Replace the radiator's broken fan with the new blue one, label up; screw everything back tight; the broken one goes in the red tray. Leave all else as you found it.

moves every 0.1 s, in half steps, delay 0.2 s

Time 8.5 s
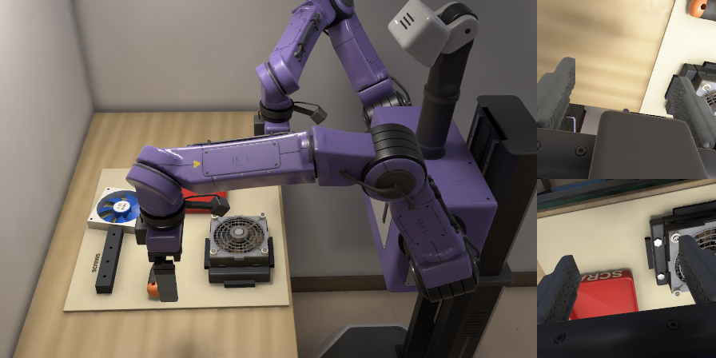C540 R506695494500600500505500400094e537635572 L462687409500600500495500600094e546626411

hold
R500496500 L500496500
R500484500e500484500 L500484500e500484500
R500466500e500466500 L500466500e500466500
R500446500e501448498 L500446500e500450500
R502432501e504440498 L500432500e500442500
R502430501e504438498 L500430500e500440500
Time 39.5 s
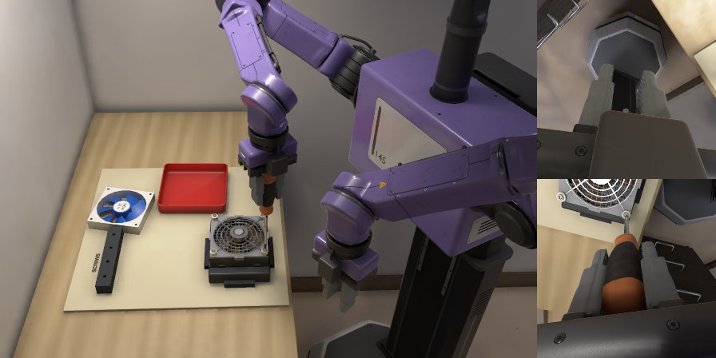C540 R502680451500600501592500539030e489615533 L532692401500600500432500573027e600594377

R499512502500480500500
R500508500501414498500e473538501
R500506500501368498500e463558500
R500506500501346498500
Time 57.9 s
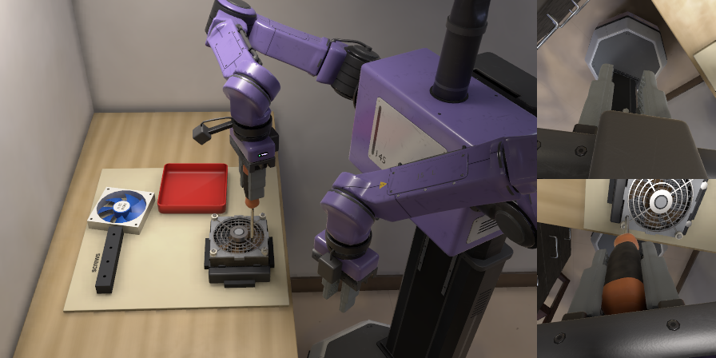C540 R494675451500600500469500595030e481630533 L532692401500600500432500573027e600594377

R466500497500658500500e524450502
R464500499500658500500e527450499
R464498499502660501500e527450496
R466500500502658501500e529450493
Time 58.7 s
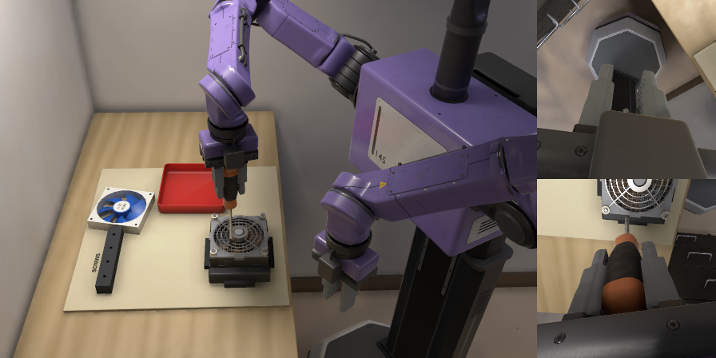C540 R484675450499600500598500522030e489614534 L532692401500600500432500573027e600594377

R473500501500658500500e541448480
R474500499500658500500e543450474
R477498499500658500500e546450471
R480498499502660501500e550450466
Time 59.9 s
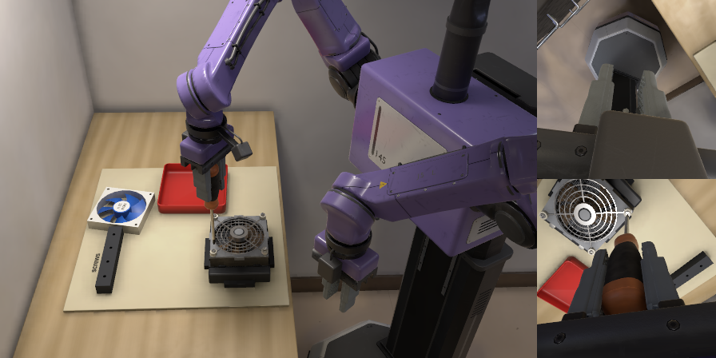C540 R476676450500600501441501419030e511592520 L532692401500600500432500573027e600594377

hold
hold
R499508502500472500500
R499516502500442500500e466520518
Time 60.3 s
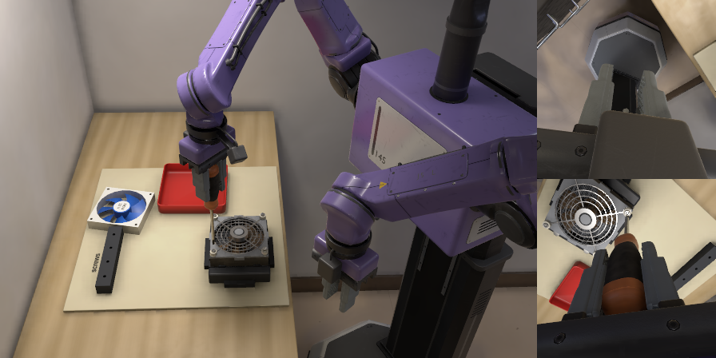C540 R475676450500600501436500423030e513591519 L532692401500600500432500573027e600594377

R499522502500416500500e452528525
R499522502498410499500
R499524502498432499500
R500522500498452499500
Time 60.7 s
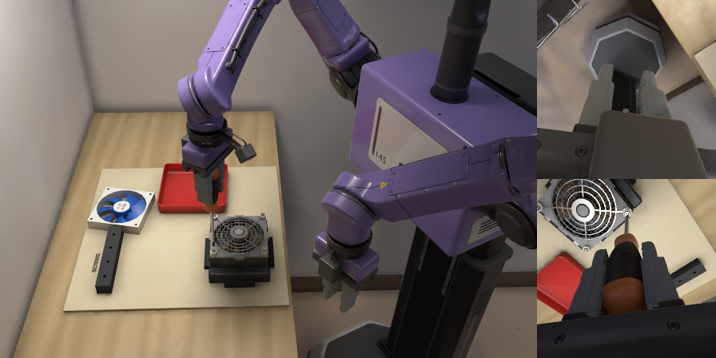C540 R475678450500600501459501409030e509593520 L532692400500600500432500573027e601594377

R501516498500434500500
R501508498500398500500e458536522
R500506500500362500500e446550533
R500506500500344497500
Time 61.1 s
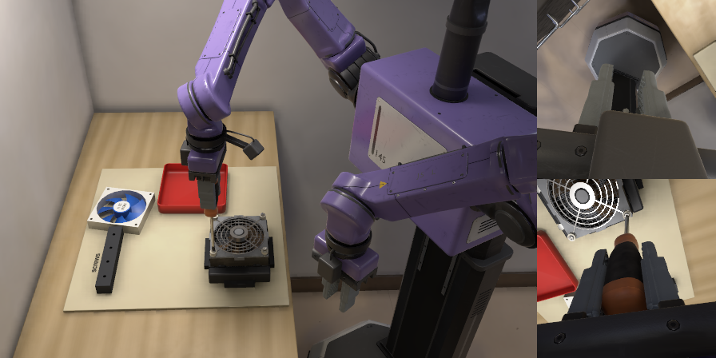C540 R475681450500600501492501400030e504597523 L532692401500600500432500573027e600594377

R499506502500336497500e442564535
R499506502500334497500
R500506500498334499500e450566528
R500504500498334499500
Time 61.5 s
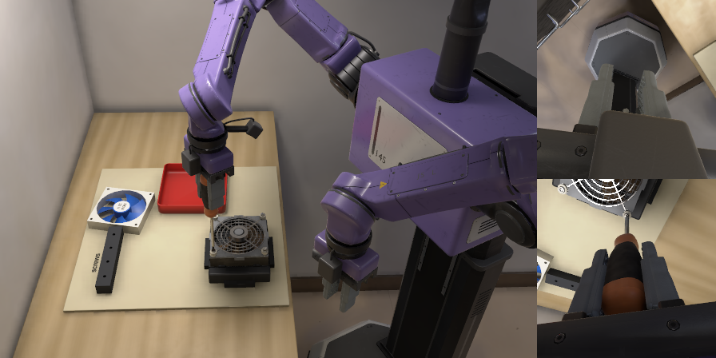C540 R475681450499600501566501425030e497604527 L532692401500600500432500573027e600594377

R500504500498334499500e456564521
R500504500500334497500
R500504500500334497500e463564513
R500504500498334499500
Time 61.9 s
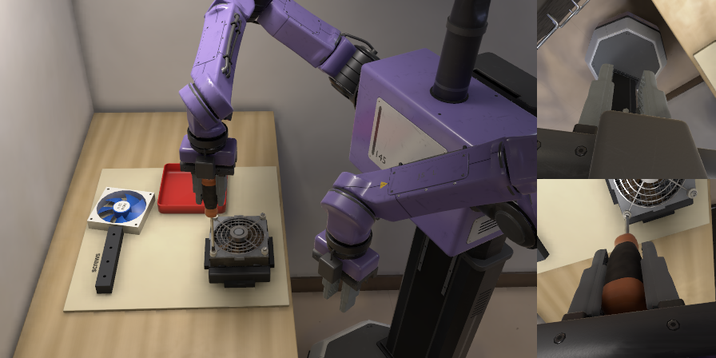C540 R475681450499600500600501503030e490613531 L532692401500600500432500573027e601594377

R500504500498334499500e470564511
R500504500498334499500
R500504500498334499500e475562505
R500504500498334499500
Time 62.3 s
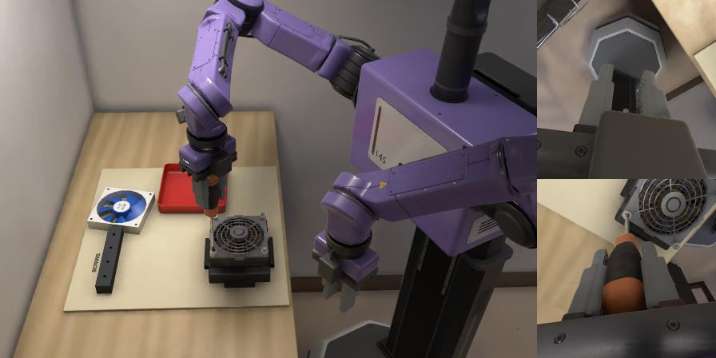C540 R475681450499600500562500578030e485622533 L532692401500600500432500573027e600594377

R500504500500334500500
R502504501498334499500e482558500
R502504501500334500500
R502504501498334499500e483564496
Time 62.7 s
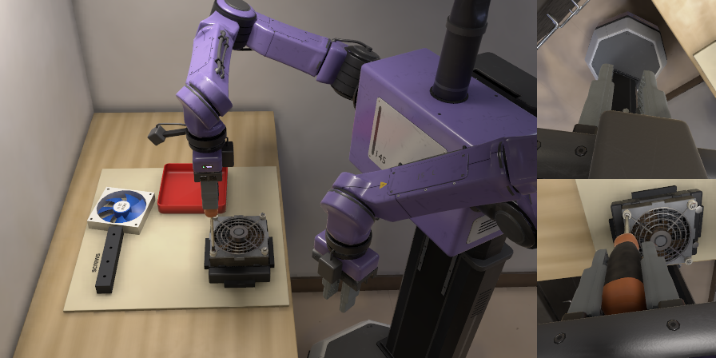C540 R475681450500600500480500598030e481630533 L532692401500600500432500573027e600594377

R500504500500332500500
R500504500498332499500
R500504500500332500500e489560491
R500504500500334500500
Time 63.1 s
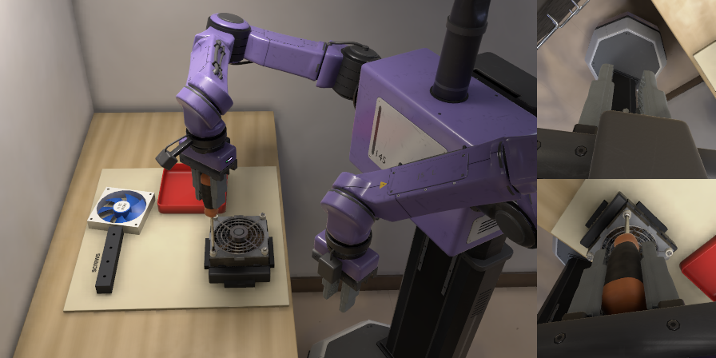C540 R475681450500600500412500548030e479638533 L532692401500600500432500573027e600594377

R500504500500334500500
R500504500500342500500e494556485
R499498502498382499500
R499492502498438499500
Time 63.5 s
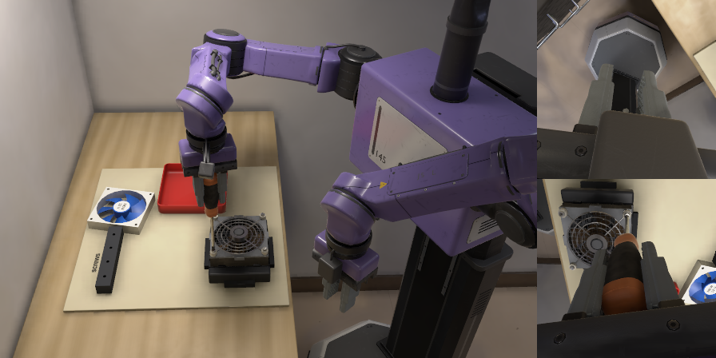C540 R475681450500600501407500463030e477646531 L532692401500600500432500573027e600594377

R500490500498516499500
R501490498500584500500
R503494500500630500500e505450512
R501496498500652500500
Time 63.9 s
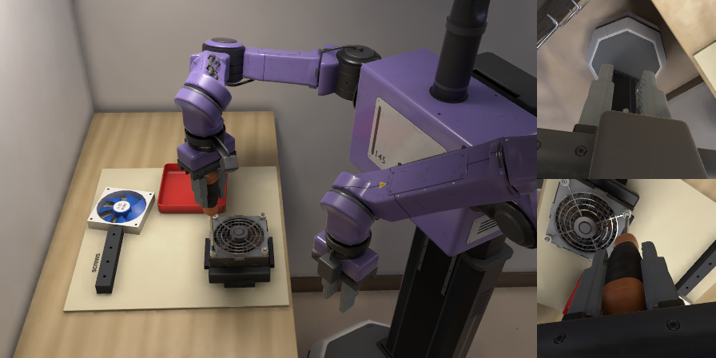C540 R475680450501600500422501437030e477650530 L532692401500600500432500573027e600594377

R500498500500660500500e508450512
R500498500500662500500
R499500502500662500500
R500500500500662500500e512450508
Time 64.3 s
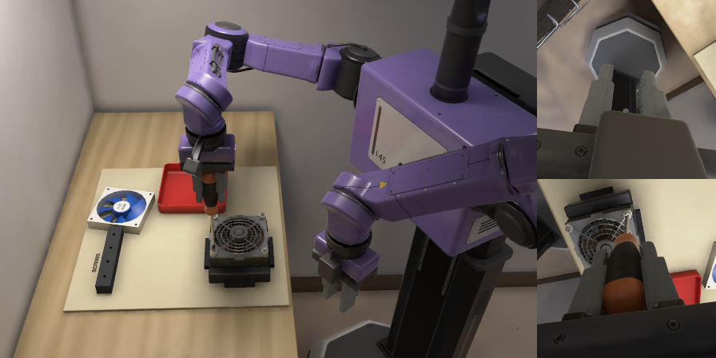C540 R475679450501600500400501509030e478643532 L532692401500600500432500573027e600594377

R500498500500662500500
R500498500500662500500
R500498500500662500500e517448501
R500500500500662500500
